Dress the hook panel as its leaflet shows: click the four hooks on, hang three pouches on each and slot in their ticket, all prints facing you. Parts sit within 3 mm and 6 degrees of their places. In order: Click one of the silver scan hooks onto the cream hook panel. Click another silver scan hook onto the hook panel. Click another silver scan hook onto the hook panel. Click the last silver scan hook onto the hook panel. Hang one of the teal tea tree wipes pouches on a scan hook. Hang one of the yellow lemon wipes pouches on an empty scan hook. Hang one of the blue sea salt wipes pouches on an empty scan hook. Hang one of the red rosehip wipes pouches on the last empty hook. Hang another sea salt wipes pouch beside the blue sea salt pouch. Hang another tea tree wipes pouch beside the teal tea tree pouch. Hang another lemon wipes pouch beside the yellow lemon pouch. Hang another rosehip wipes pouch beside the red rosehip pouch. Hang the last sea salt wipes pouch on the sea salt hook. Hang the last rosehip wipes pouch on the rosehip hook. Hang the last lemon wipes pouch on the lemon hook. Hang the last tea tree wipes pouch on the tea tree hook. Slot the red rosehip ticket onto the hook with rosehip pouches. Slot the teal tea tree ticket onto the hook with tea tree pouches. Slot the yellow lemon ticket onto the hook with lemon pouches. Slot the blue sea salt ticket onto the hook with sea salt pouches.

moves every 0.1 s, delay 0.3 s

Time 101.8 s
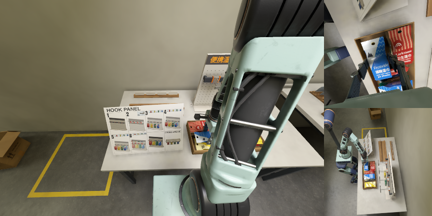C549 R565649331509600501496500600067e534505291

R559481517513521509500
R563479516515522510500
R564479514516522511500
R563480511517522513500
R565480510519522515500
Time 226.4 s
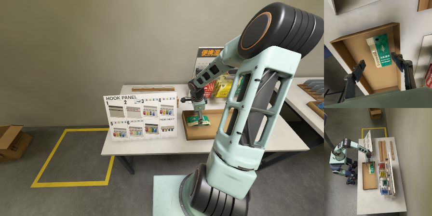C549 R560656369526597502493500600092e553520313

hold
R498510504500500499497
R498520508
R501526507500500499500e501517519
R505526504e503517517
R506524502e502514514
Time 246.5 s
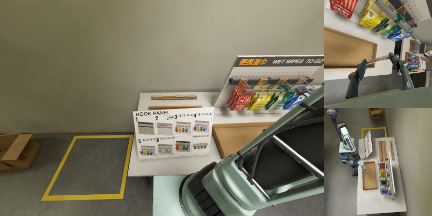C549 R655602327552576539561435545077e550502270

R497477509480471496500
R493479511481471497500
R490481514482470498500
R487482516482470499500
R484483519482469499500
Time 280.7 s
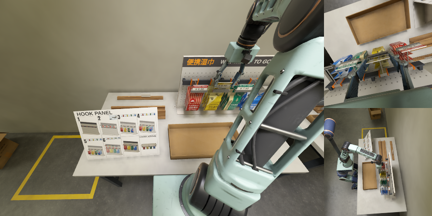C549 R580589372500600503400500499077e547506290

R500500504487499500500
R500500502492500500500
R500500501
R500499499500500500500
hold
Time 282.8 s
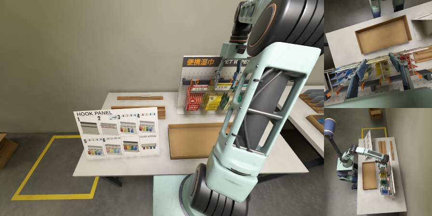C549 R580591372501597475400501498077e552515307

hold
hold
hold
hold
hold
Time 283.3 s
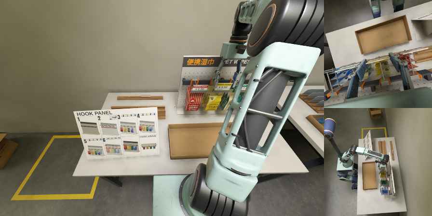C549 R580591372501597475400501498077e552515307

R499500499
hold
R499501499
R500502499
R500503499
R500504499
R500505499
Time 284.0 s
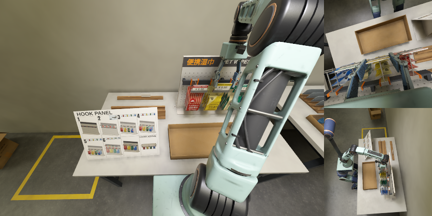C549 R580591372502597475400501498077e551515306

R500506499
R500506499
R500505499
R500505499
R500504499499500500500
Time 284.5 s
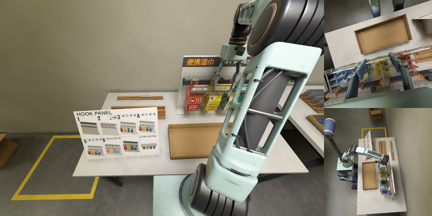C549 R580592372501597475400501499077e551515306

R500503499
hold
hold
R500500500500500500500
hold
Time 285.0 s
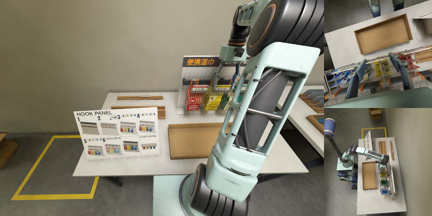C549 R580593372502597475400501499077e551515307

hold
hold
R500500500500500500511
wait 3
R500499500
R500491499503500501500
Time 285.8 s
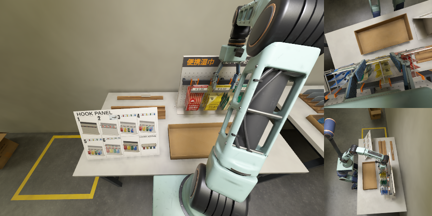C549 R580593372502597475400502499089e551515306

R499481498507499501500
R493475497508496501500
R485474498507492501500
R469479500505483502500
R454486502502474502500
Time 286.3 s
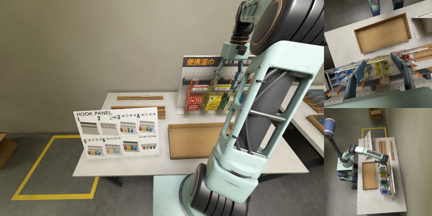C549 R580591371501598478400501499088e550513302

R445491506501469502500
R442494508501466503496
R444498509501466503500
R444500511501465502500
R445504513501465502500
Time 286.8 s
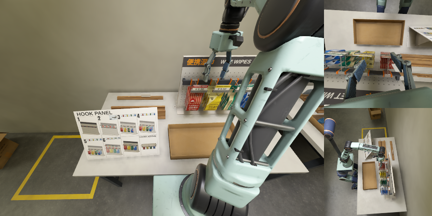C549 R564580372503599488405499468088e543507294

R447507515501465502500
R450512517501466502500
R450516520502465502500
R453520523503466501500
R455524525503465501500
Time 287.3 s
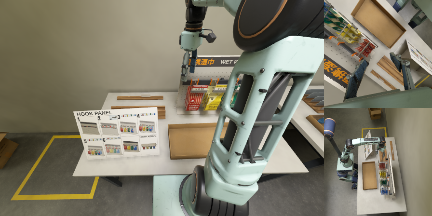C549 R530580379506600493451497413084e537508297

R458529527503466501500
R459534529504465500500
R462538531505466499500
R465541533505467499500
R467546534505466499500
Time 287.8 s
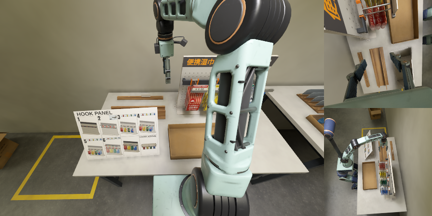C549 R504592392507600501516500401084e532515310

R470547534506468498500
R472548533507469498500
R474550533507470498500
R475551532508470497500
R475551532508471496500
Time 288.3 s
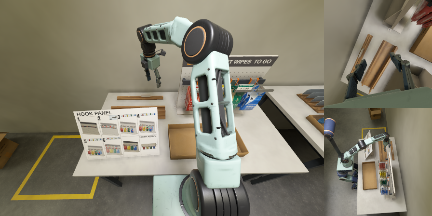C549 R485616410506599513573504431084e525530327

R477545527508474496500
R480540523507477496500
R487528516506484497500
R491520511504489498500
R497509506
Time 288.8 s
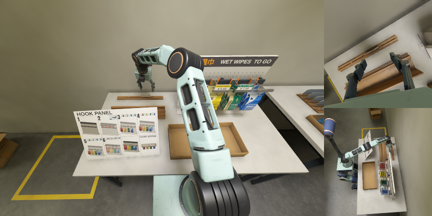C549 R472640426503597525597503477084e517550339

R500503502501499500500
hold
hold
hold
R497510504500499500500
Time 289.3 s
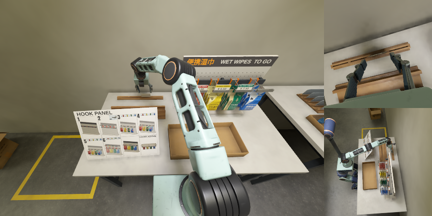C549 R466652432501595532600500500084e514557341

R493520508500498500500
R494526509
R497524508
R499520507
R499517505
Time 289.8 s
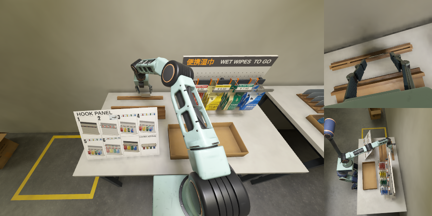C549 R465656433500595532600500501084e512562343

R498517502499499501490
hold
R496512497499500502500
hold
hold
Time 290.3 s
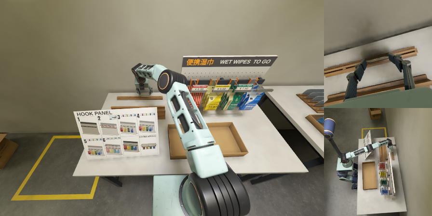C549 R465663438502594533600498501084e508570345

hold
hold
hold
R498506498
R499495497
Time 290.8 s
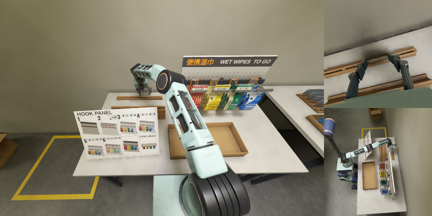C549 R464662438503594535600497500077e507570345

R499479495
R501461493e515473496
R502449484
R500447477
R500466483
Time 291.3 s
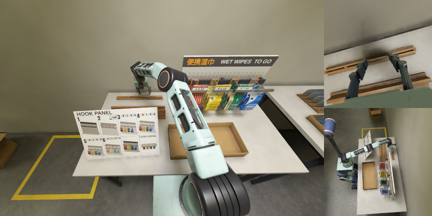C549 R464658436501594533600499501075e510566343

hold
R500502500
hold
hold
hold
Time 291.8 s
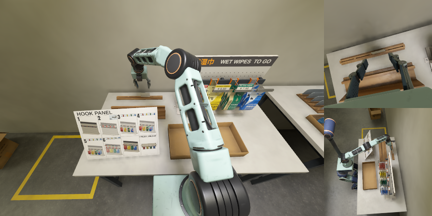C549 R464638429500594533600500501075e515549339

R500508502501500500512
R500517504
R500525506501500500500
R500527508502500500500
R500522507502500500500
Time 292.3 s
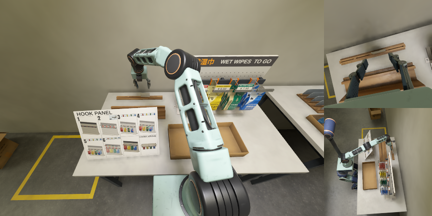C549 R464639429500594533600500501075e515550338

R500515505
R500507502
hold
hold
hold
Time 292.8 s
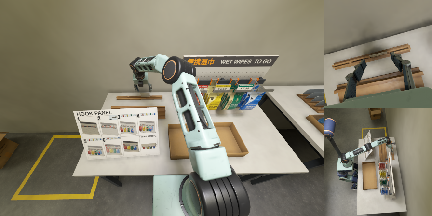C549 R464651433500594535600500501087e513557341

hold
R500510504502500500500
R500520507503500500500
R500526509502500500500
R501523510502500500500
R500519508
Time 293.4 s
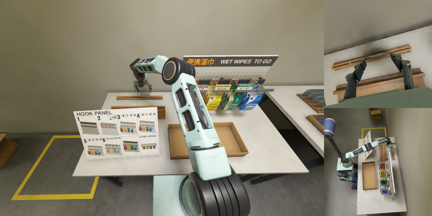C549 R464653434500593536600500501087e513558342

R500515506
R500508504
R500502501
hold
R500500500500500500488
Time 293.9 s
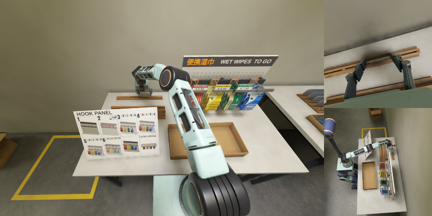C549 R464664437500592539600500501087e511567344

hold
hold
hold
hold
hold
